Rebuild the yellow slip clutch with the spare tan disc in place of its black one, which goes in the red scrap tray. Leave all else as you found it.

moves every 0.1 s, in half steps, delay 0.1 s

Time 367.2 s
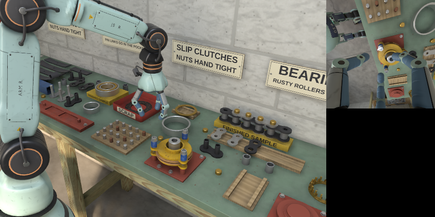C529 R493623463500600500598500519059t500462646i533519647m467520646e418533428

R500502500
hold
hold
hold
hold
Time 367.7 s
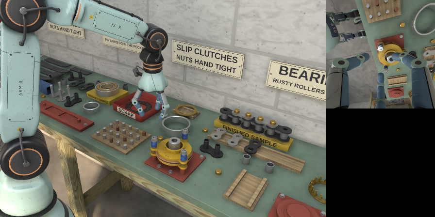C529 R493623463500600500598500519059t500462646i533519647m467519646e418533428

hold
hold
hold
hold
hold
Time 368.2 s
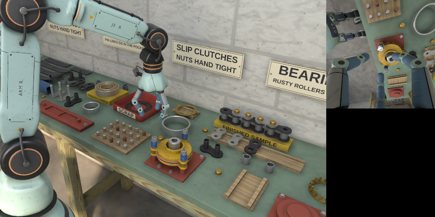C529 R493623463500600500598500519059t500462646i533519647m467519646e418533428

done
